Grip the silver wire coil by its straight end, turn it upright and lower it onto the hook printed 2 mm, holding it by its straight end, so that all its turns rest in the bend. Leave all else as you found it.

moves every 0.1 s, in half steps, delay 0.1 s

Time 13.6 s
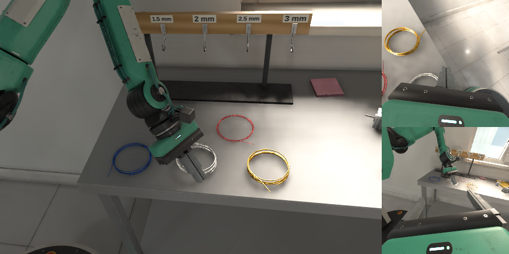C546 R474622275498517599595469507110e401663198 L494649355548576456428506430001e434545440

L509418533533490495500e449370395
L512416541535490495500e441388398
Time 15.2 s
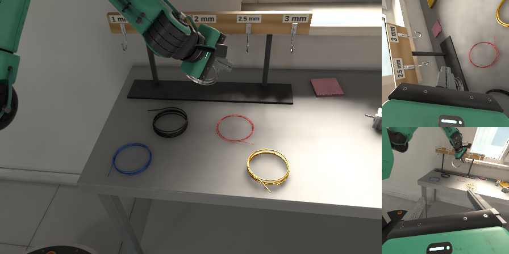C546 R474622275498517599595469507110e401663198 L514616416559568543451573453001e416527435

L508492525510496499500
L503494512
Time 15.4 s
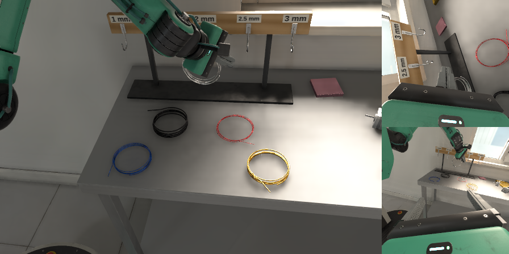C546 R474622275498517599595469507110e401663198 L515616419559566546452575455001e417527434

L498496504502500498500
hold
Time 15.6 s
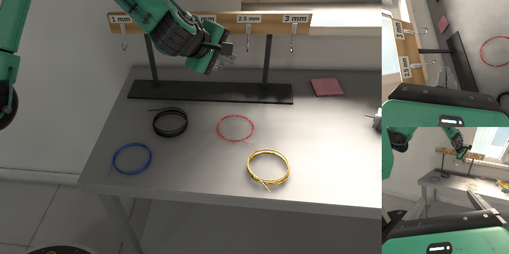C546 R474622275498517599595469507110e401663198 L516615421559564549452577457001e418527433

hold
L498498498
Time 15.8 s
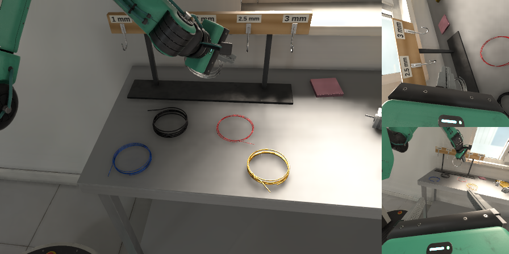C546 R474622275498517599595469507110e401663198 L516615422559564549453577457001e417527434

hold
hold
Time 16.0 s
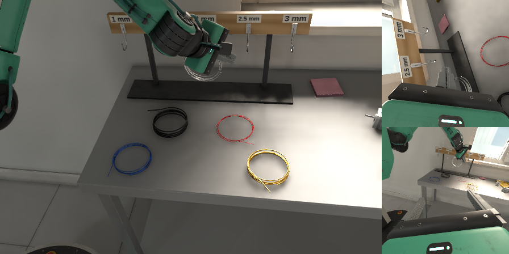C546 R474622275498517599595469507110e401663198 L516615422559564549453577457001e417527434

hold
hold
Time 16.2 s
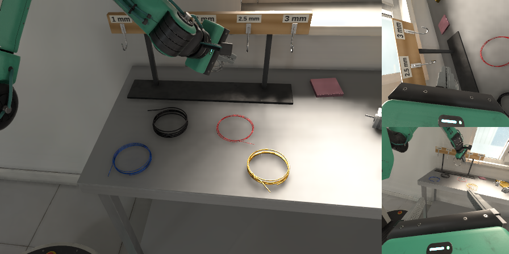C546 R474622275498517599595469507110e400663198 L516615422559564549453577457001e417527434

hold
hold
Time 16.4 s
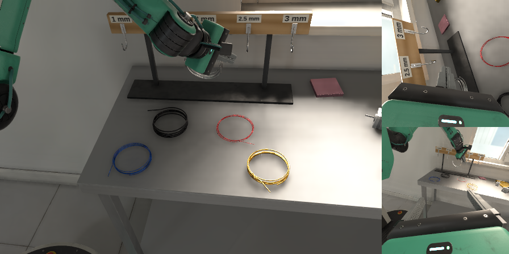C546 R474622275498517599595469507110e400663198 L516615422559564549453577457001e417527434

hold
hold
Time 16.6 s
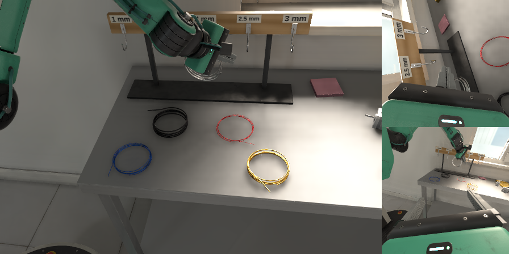C546 R474622275498517599595469507110e400663198 L516615422559564549453577457001e417527434

hold
hold
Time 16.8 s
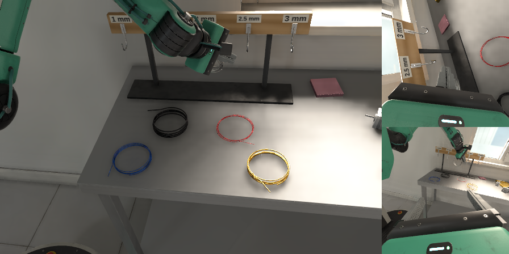C546 R474622275498517599595469507110e400663198 L516615422559564549453577457001e417527434

hold
hold
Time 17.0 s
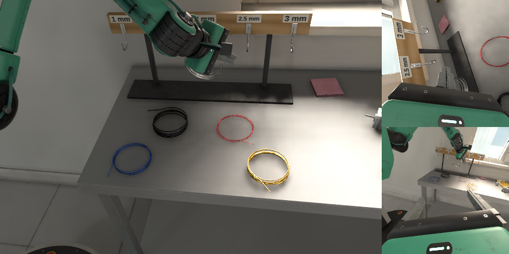C546 R474622275498517599595469507110e400663198 L516615422559564549453577457001e418527434

hold
hold
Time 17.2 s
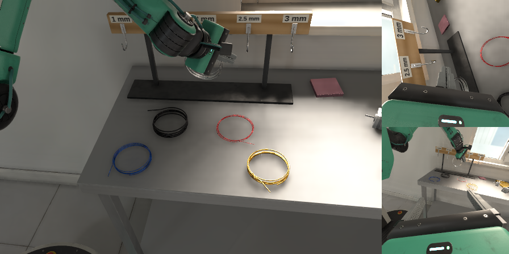C546 R474622275498517599595469507110e400663198 L516615422559564549453577457001e418527434

hold
L499496512
